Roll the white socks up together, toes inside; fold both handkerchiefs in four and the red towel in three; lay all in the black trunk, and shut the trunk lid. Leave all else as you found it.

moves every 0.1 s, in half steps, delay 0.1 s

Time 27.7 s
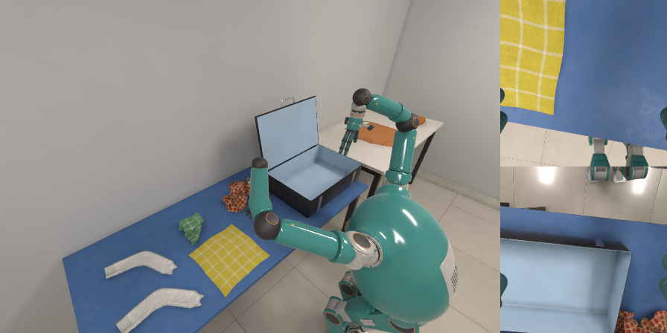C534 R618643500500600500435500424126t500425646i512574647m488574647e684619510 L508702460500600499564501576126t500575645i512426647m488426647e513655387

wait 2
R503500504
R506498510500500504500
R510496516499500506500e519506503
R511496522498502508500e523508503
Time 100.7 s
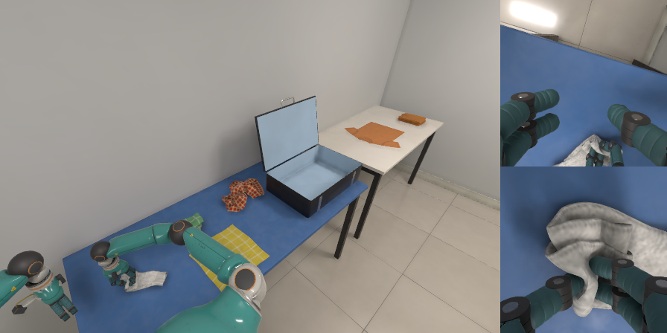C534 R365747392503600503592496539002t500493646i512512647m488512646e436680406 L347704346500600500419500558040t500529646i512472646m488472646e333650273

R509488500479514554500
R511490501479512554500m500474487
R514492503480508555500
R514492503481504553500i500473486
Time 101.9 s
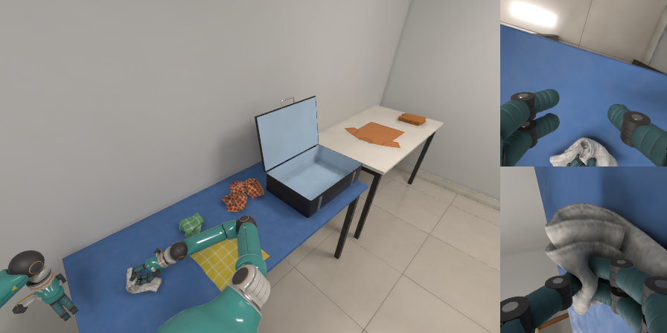C534 R376741393415547477545588513001t500493646i512511646m488511646e495704430 L347704346500600500419500558040t500529646i512472646m488472646e333650273

R547516504505500487500t500534476
R545514505505500482500
R530510502503500486500
hold
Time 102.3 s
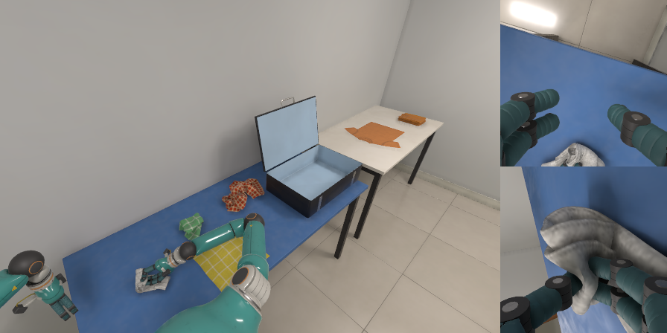C534 R386744394418553478551585515001t500493646i512511646m488511646e503700431 L347704346500600500419500558040t500529646i512472646m488472646e333650274

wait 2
Rt500531479i500476488m500477489
Rt500517489i500487494m500488495
Rt500496497i500502499m500502499
Rt500488499i500508500m500508501
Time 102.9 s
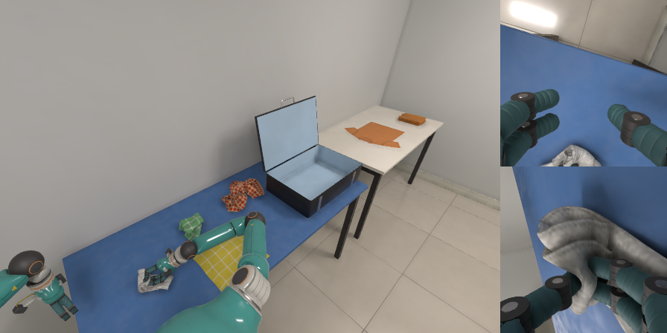C534 R387745394420556478553583515002t500492646i512511646m488511646e503698431 L347704346500600500419500558040t500529646i512472646m488472646e333650274

Rt500488500i500510501m500510502
Rt500490501i500509502m500510502
Rt500496500i500508501m500509501
Rt500501500i500507501m500509501
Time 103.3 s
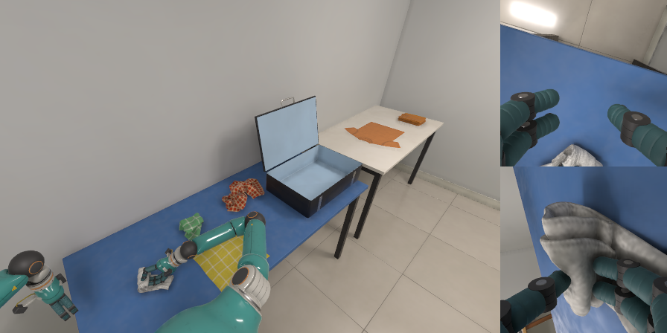C534 R387744394420555478553583515021t500478645i512517646m488516646e503698431 L347704346500600500419500558040t500529646i512472646m488472646e333650274

R505502503503500490500t500495500i500514501m500516501
R518494505509500471500i500515501m500518501
R523486503511500456500i500515501m500517501
R517476502512502450500i500512501m500513501
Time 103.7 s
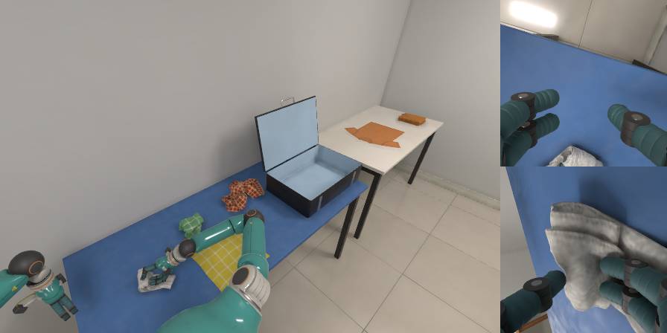C534 R390743395428566480564575518035t500474645i512526646m488527646e499690433 L347704346500600500419500558040t500529646i512472646m488472646e333650274

R503464499513500448500
R492454498513500448500i500500501m500496500e405428491
R479448496515500449500t500503499i500497499m500497499e387432479
R469442495515500449500t500498500i500498500m500498500e380436467
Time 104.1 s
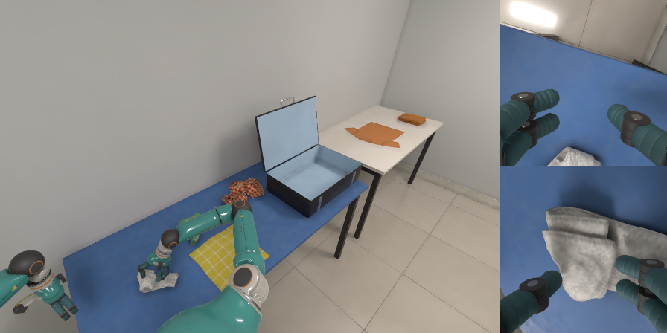C534 R391738395454588487585548523045t500473645i512535647m488535647e486680432 L347703346500600500419500558040t500529646i512472646m488472646e333650274

R458436494514500447500t500502500i500498499m500499500
R446428495516500447500t500506498i500493499m500494499
R455444492513500457500t500498500i500499500m500499500
R476468494507500479500i500497500m500497500
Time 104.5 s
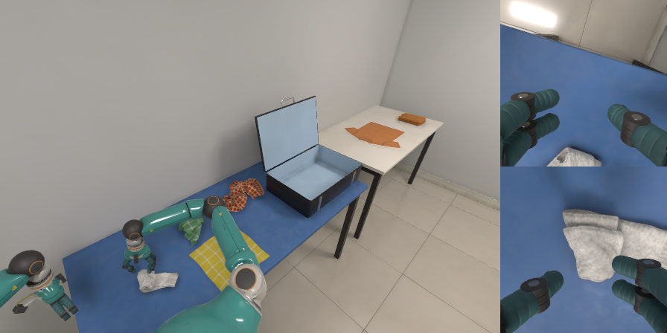C534 R383725394490599497596510527038t500476645i512531646m488531646e458667422 L347704346500600500419500558040t500529646i512472646m488472646e333650274

hold
Ri500499500
hold
hold
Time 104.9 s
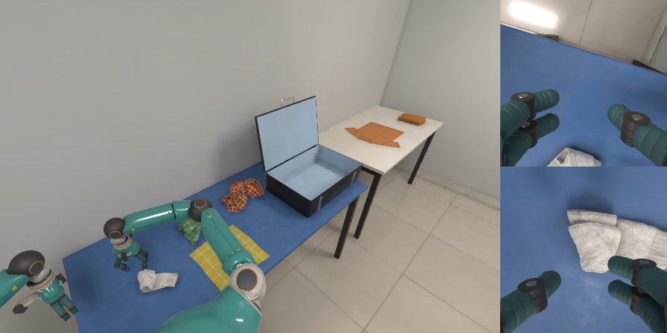C534 R380721394500600500596500527039t500472645i512528646m488528646e451664417 L347704346500600500419500558040t500529646i512472646m488472646e333650274

hold
R499500502
hold
hold
